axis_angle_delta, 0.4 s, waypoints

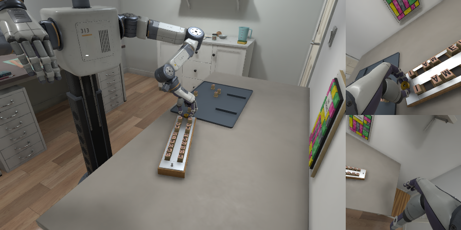R 469 -328 1261, 0 0 -100, 100 0 0, 96, tips 15 -12 123, 21 106 124, 4 106 125, -13 107 122, -28 104 102. L 479 213 913, 0 0 -100, -81 -59 0, 19, tips 16 -30 124, 24 -63 125, 7 -65 125, -10 -40 64, -21 -39 58. Base. Camera 1046 -487 1434, -59 63 -50, 73 69 1

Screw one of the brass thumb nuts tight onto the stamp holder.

right position: 0.0 0.1 0.0
left position: -0.1 0.1 0.1; rotation: -0.01 -0.01 -1.00 20.0; gripper: 0.3; thumb: 0.0 -1.2 -0.4; index: -0.1 0.6 -0.2; middle: -0.1 0.6 -0.2; ring: 0.0 0.0 -0.4; little: 0.0 0.0 -0.4
base: 0.0 0.0 0.0
